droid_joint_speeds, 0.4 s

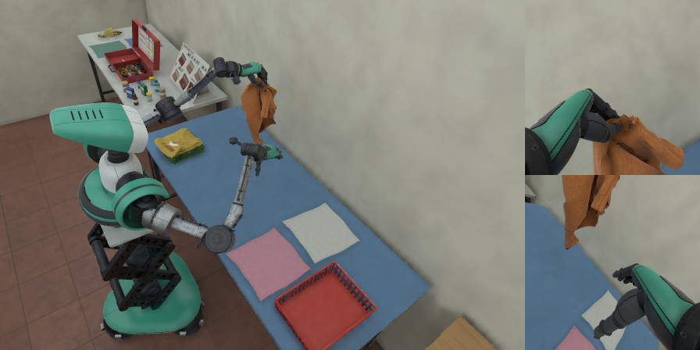R joints 78 58 -42 103 74 -81 17, 540 -239 439, 16 6 -99, 92 36 17, 96, tips 15 -12 123, 21 105 124, 4 106 125, -13 107 122, -28 103 103. L joints 100 5 -38 57 27 -71 24, 701 40 631, 57 -8 -82, -81 13 -57, 2, tips 16 -35 125, 22 -53 127, 3 -53 127, -13 -48 122, -28 -49 109. Torso joints 305. Base. Camera -111 -1052 1395, 44 56 -70, 83 -56 7

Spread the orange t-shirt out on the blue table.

[-0.01, 0.02, 0.01, 0.00, 0.02, 0.01, -0.01, 0.00, 0.000, 0.000, 0.000, 0.000, 0.000, 0.000, 0.000, 0.000, 0.000, 0.000, 0.000, 0.000, 0.000, 0.000, 0.000, 0.01, -0.02, -0.01, -0.01, -0.01, 0.00, 0.01, 1.00, 0.000, 0.000, 0.000, 0.000, 0.000, 0.000, 0.000, 0.000, 0.000, 0.000, 0.000, 0.000, 0.000, 0.000, 0.000, 0.000, -0.001, -0.010, -0.004]
